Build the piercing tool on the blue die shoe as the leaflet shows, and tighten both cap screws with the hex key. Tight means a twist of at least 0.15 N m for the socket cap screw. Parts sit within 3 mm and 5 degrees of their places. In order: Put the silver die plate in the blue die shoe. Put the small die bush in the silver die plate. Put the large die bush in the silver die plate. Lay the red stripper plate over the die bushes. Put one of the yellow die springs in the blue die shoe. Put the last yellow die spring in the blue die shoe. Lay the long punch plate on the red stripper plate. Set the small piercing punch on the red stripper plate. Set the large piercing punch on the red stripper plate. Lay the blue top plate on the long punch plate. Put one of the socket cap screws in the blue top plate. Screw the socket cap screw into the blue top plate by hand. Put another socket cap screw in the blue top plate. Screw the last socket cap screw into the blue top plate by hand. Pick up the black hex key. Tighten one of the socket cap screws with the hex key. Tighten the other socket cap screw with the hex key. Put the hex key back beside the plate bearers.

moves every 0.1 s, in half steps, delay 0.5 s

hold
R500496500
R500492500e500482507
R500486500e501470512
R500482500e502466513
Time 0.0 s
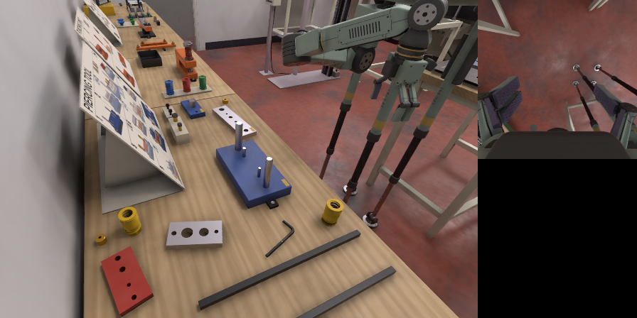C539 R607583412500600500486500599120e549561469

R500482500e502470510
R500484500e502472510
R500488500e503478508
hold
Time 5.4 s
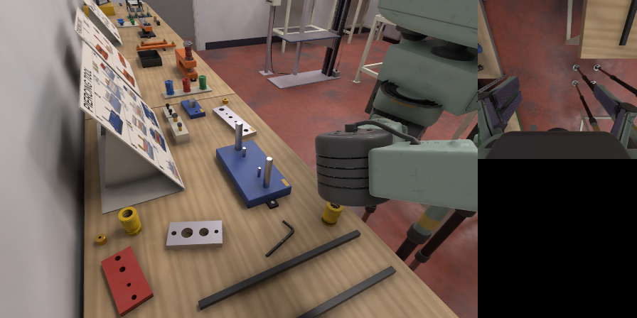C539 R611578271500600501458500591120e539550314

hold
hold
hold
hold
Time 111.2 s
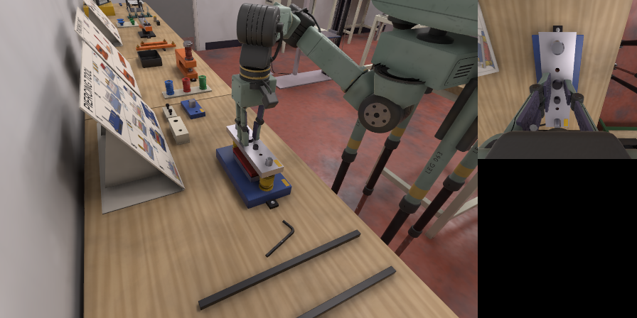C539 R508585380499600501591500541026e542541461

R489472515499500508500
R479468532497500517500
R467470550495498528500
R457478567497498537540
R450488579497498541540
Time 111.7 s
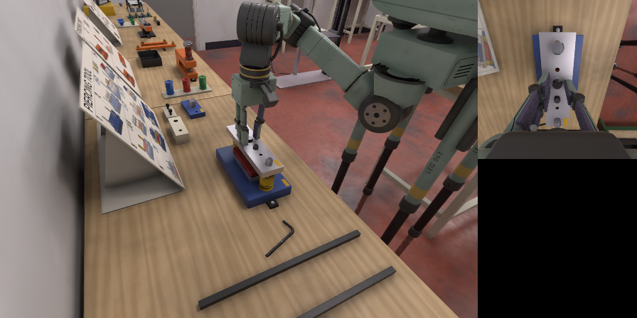C539 R508584380499600501591500541026e543541461

R449498580499500537540
R450508579504500529540
R456514573507500517537
R456520573509500509500
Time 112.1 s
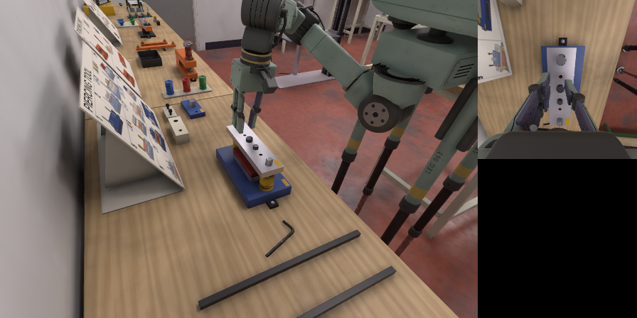C539 R503578387484599499590515542026e551541469

R458520569508500504500
R460522568507500503500
R461520569508502501500
R459522570508502501500
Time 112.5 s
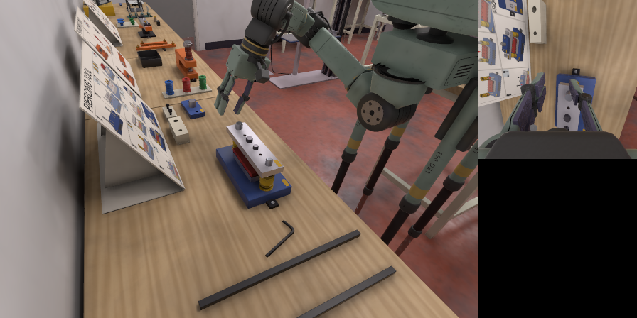C539 R493578404461592499583535542052e561548480

R460520568508500501500
R459522570506500501500
R460522568504500499500
R460522568504502495500
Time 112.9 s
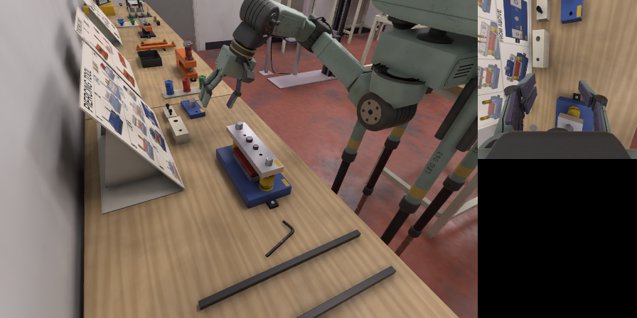C539 R484582418459591504582535544076e565552484

R461522569502500486500
R462520568501500477500
R461522567496500471500
R461522567493500463500
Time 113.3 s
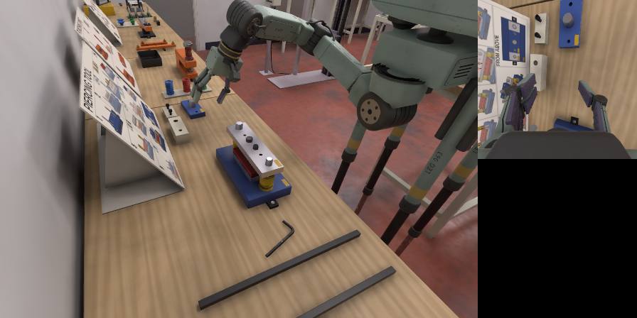C539 R476587433459591508583533546076e566556486

R465526561491500463500
R471528552491500467500
R479532539493500476500
R487534524497500485500
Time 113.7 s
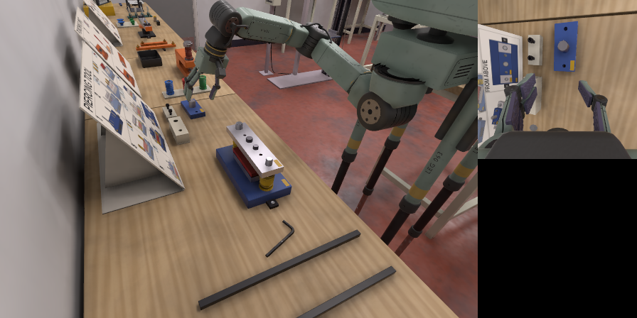C539 R468591447470595509586523546076e561557483

R494532512500500493500
R497524502
R498512501
R500506500
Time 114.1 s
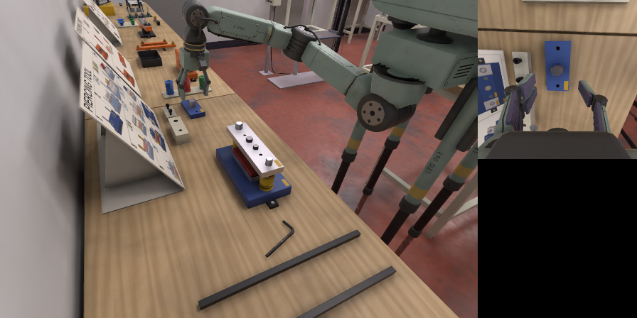C539 R461597459495600501589504545076e549559476

hold
hold
hold
R499504498
